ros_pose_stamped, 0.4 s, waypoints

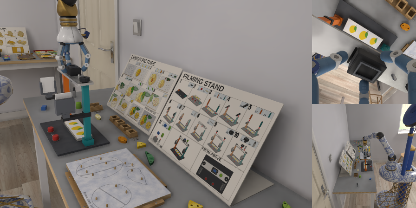R 421 -294 268, 1 -3 -100, 4 -100 3, 61, tips 0 -38 146, 34 20 147, -34 20 146. Base. Camera 167 -1270 476, 51 79 -33, 85 -53 4
pose: {position: {x: 0.4209, y: -0.2939, z: 0.2683}, orientation: {x: 1.000, y: 0.018, z: 0.006, w: 0.013}}
gripper: {position: 0.0614}
thumb: {thumb_x: 0.0000, thumb_y: -0.0382, thumb_z: 0.1463}
index: {index_x: 0.0336, index_y: 0.0198, index_z: 0.1465}
middle: {middle_x: -0.0336, middle_y: 0.0196, middle_z: 0.1463}
base: {forward: 0.0000, left: 0.0000, turn_left: 0.000}

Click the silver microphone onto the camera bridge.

pose: {position: {x: 0.4210, y: -0.2939, z: 0.2785}, orientation: {x: 1.000, y: 0.018, z: 0.006, w: 0.013}}
gripper: {position: 0.0617}
thumb: {thumb_x: 0.0000, thumb_y: -0.0382, thumb_z: 0.1464}
index: {index_x: 0.0335, index_y: 0.0200, index_z: 0.1464}
middle: {middle_x: -0.0338, middle_y: 0.0195, middle_z: 0.1464}
base: {forward: -0.0001, left: 0.0000, turn_left: 0.000}
